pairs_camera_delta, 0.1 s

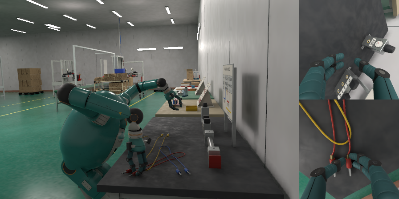R -54 303 1055, 3 99 11, 71 5 -70, 11, tips 0 -16 145, 12 8 146, -12 16 146. L 223 59 1922, 57 79 20, 75 -61 27, 24, tips 0 21 145, 12 -20 147, -12 -20 147. Base. Camera 438, -3 -99 -12

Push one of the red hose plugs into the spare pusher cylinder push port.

R: position x=-2 y=+3 z=+1 rotation rx=+0.3 ry=-0.2 rz=+0.7 grip=-11 thumb thumb_x=+0 thumb_y=+17 thumb_z=-7 index index_x=+0 index_y=-12 index_z=-6 middle middle_x=+0 middle_y=-15 middle_z=-5 | L: position x=+0 y=+0 z=-1 grip=+1 thumb thumb_x=+0 thumb_y=+0 thumb_z=+0 index index_x=+0 index_y=+0 index_z=+0 middle middle_x=+0 middle_y=+0 middle_z=+0 | base forward=+0 left=+0 turn_left=+0.0
